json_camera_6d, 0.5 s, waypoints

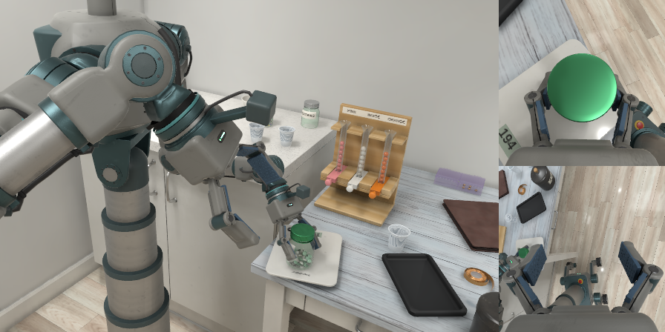R 18 53 530, 61 69 39, -29 65 -71, 96. L 130 202 1058, 39 89 -23, -83 23 -51, 66. Base. Camera 698, 4 -90 -43
{"right": {"position": [0.018, 0.053, 0.530], "rotation": [0.740, -0.317, -0.593, -0.289, 0.646, -0.706], "gripper": 0.096}, "left": {"position": [0.130, 0.202, 1.058], "rotation": [0.406, -0.389, -0.827, -0.826, 0.231, -0.514], "gripper": 0.066}, "base": [0.000, 0.000, 0.000]}

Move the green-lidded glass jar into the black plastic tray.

{"right": {"position": [0.018, 0.053, 0.530], "rotation": [0.740, -0.318, -0.593, -0.289, 0.645, -0.707], "gripper": 0.096}, "left": {"position": [0.132, 0.192, 1.053], "rotation": [0.410, -0.387, -0.826, -0.823, 0.233, -0.518], "gripper": 0.054}, "base": [0.000, 0.000, 0.000]}
